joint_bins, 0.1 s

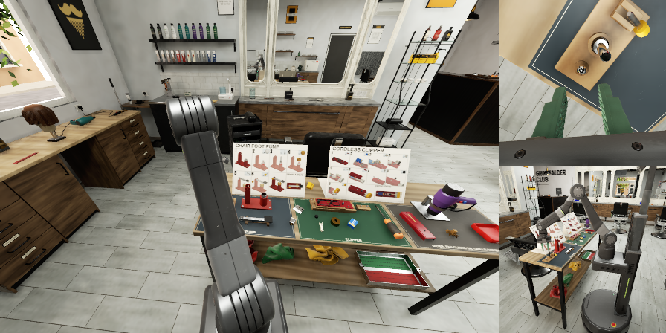R joints -21 43 79 0 58 80, 584 133 959, 0 0 -100, -86 -52 0, 32. Torso joints 492. Base. Camera -80 -6 1551, 82 -7 -57, -8 -100 0

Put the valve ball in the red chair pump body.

128 129 128 128 128 128 74 128 128 128 128
